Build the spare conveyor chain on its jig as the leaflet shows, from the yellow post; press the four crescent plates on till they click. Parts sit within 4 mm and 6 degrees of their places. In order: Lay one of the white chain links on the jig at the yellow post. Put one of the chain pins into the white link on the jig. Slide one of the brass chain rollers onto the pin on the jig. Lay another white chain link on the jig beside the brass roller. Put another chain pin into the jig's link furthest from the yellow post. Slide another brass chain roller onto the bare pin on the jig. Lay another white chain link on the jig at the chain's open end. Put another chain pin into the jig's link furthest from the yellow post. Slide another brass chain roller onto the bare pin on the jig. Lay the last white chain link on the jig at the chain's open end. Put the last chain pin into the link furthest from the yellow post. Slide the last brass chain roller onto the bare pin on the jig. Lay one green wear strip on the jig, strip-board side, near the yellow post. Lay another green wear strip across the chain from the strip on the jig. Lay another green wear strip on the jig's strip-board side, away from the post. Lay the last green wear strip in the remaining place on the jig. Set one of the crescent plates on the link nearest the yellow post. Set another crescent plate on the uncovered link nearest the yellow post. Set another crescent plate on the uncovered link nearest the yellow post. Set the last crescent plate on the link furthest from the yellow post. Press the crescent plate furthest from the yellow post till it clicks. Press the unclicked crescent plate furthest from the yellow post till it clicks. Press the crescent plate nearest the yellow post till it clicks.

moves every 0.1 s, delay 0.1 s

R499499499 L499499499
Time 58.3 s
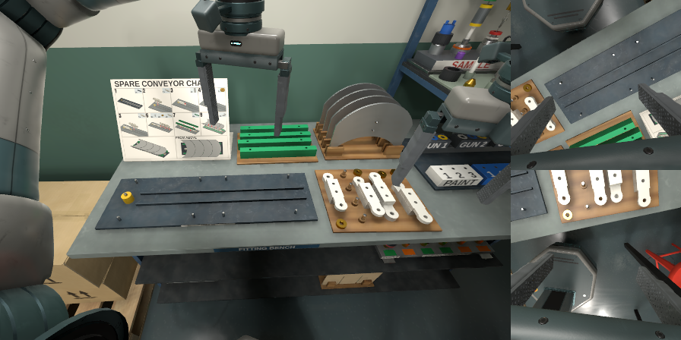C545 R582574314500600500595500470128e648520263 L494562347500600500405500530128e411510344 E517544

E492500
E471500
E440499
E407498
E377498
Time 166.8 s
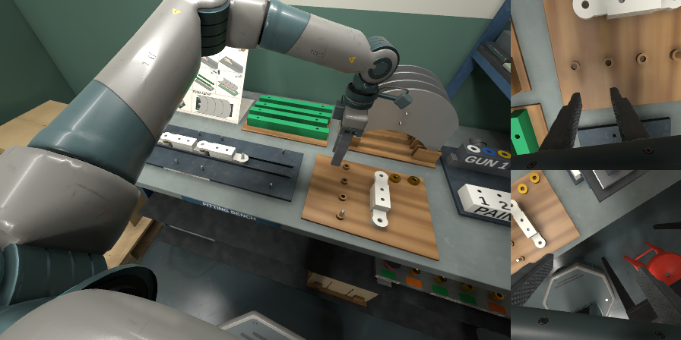C548 R603552282512599502552496415128e652507222 L560609361499600500469500405044e475522359 E526548

L566501489e566514475
L567501489e566518471
L566501489
L562501489501501499500
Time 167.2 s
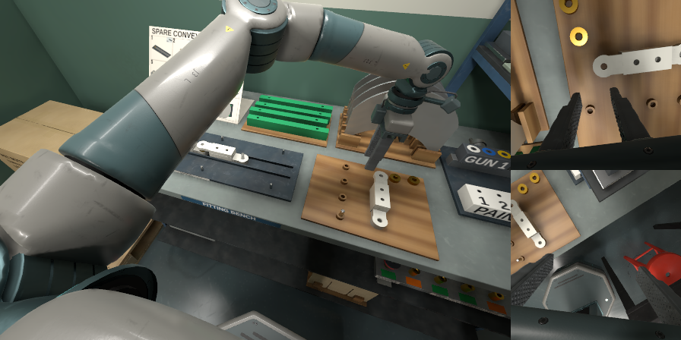C548 R603552282512599502552496415128e652507222 L583610358499600500469499405044e497526351 E526548

L556501491
L542500493
L528500495
L514499498
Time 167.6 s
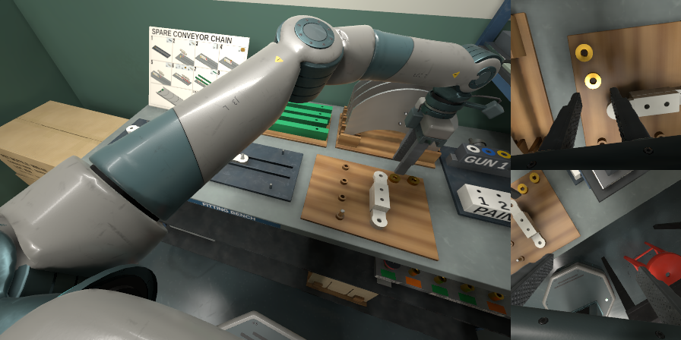C548 R603552282512599502552496415128e651507222 L601611355499600500468499405044e517533339 E526548

L505499499
hold
hold
hold
hold
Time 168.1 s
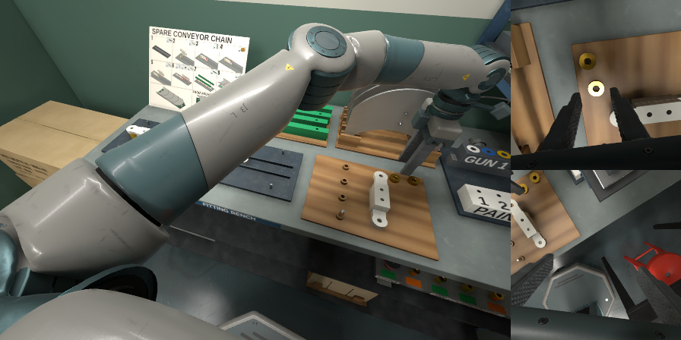C548 R603552282512599502552496415128e651507222 L604611355500600500468500405044e521535336 E526548

hold
L497499500
hold
hold
hold
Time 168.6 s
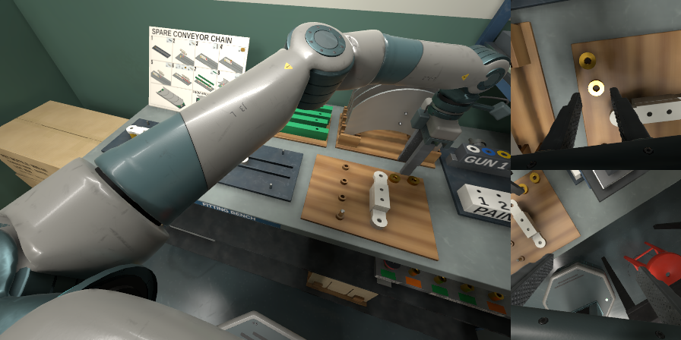C548 R603552282512599502552496415128e651507222 L604611355500600500468500405044e520535336 E526548

hold
L498506500
L498514500
L498524499499499500500
L498529499
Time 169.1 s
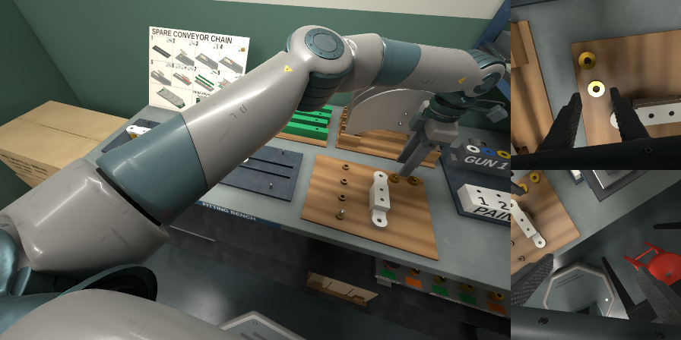C548 R603552282512599502552496415128e652507222 L604614355500600500468500405044e520536336 E526548

L498529499
L498524499
L499514499
L499506499
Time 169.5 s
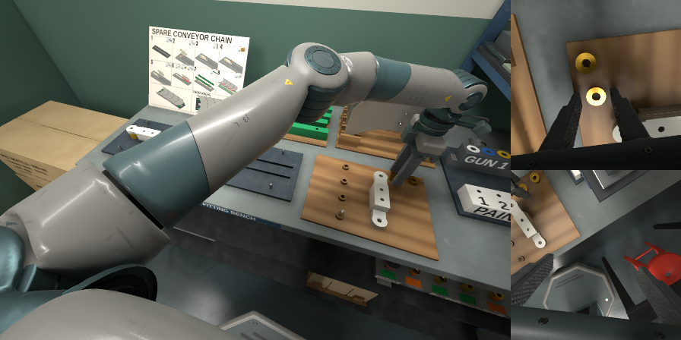C548 R603552282512599502552496415128e651507222 L603623355500600499469499405044e521542337 E526548

hold
hold
hold
L498499500500500500460
L498499500500500500460
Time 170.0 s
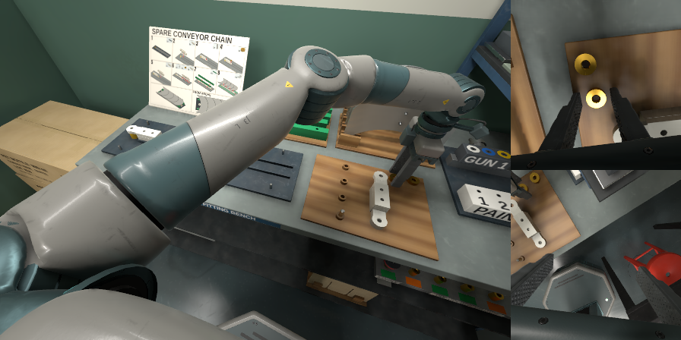C548 R603552282512599502552496415128e651507222 L603624355500600499469499405044e521543337 E526548

L498499499500500500471
hold
L498495499
L498489499
L498476500
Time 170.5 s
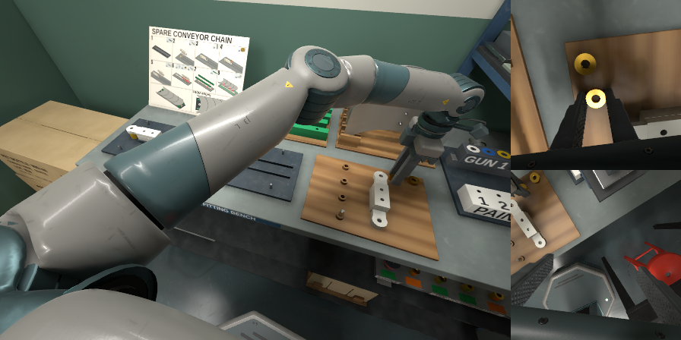C548 R603552282512599502552496415128e651507222 L603624355500600499469499405028e521543337 E526548

L498462500
L489457501
L475464502
L457477506
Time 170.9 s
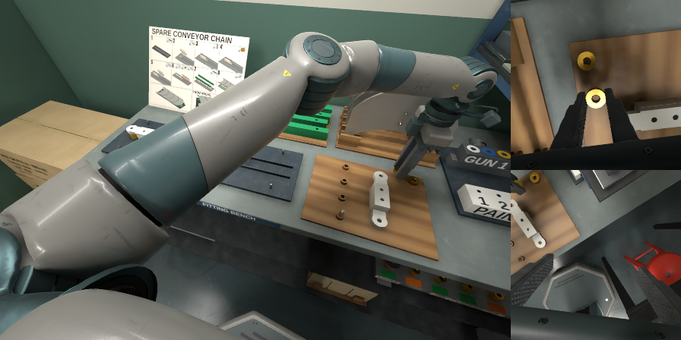C548 R603552282512599502552496415128e651507222 L603614355500600500469500405028e520537337 E526548

L442488508e444476536
L432495510e436478537
L428498510e433481534
L427499510e433484529
